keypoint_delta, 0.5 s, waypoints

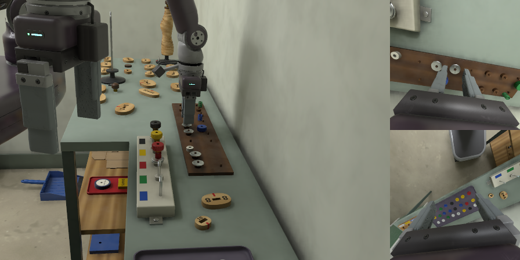R -136 178 423, 0 100 0, 20 0 98, 94. L 0 399 1037, -1 100 0, -13 0 99, 37. Base. Camera 442, 2 39 92, 100 -5 0

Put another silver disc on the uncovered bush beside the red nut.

R500500500500500500500500500 L500518500 B500500500
